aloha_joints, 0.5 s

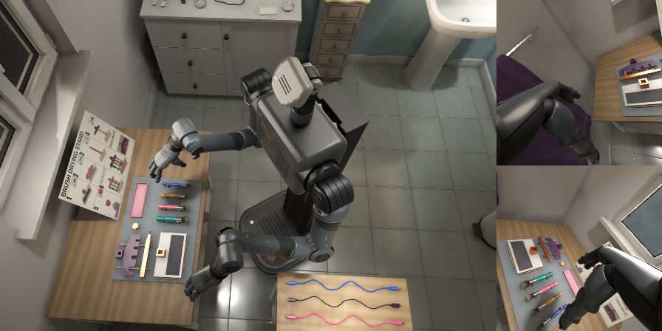R joints -6 -3 -10 136 -7 -93 3, 453 -225 326, 0 0 -100, 100 0 0, 96, tips 17 -13 122, 29 106 123, 6 107 125, -18 107 121. L joints 3 17 -16 125 4 -88 24, 517 207 309, 0 0 -100, -100 0 0, 96, tips 17 13 122, 29 -106 123, 6 -107 125, -18 -107 121. Torso joints 829. Base. Camera 473 453 1597, -21 -39 -90, -87 48 -1
[0.059, 0.301, -0.280, 2.176, 0.075, -1.532, 0.411, 1.00, 0.017, 0.013, 0.122, 0.029, -0.106, 0.123, 0.006, -0.107, 0.125, -0.018, -0.107, 0.121, -0.113, -0.049, -0.169, 2.370, -0.129, -1.626, 0.058, 1.00, 0.017, -0.013, 0.122, 0.029, 0.106, 0.123, 0.006, 0.107, 0.125, -0.018, 0.107, 0.121, 0.829, 0.000, 0.000, 0.000]

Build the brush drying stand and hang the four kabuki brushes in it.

[0.055, 0.302, -0.280, 2.180, 0.074, -1.530, 0.410, 1.00, 0.017, 0.013, 0.122, 0.029, -0.106, 0.123, 0.006, -0.107, 0.125, -0.018, -0.107, 0.121, -0.115, -0.049, -0.172, 2.371, -0.132, -1.625, 0.059, 1.00, 0.017, -0.013, 0.122, 0.029, 0.106, 0.124, 0.006, 0.107, 0.125, -0.018, 0.107, 0.121, 0.829, 0.032, -0.004, -0.236]
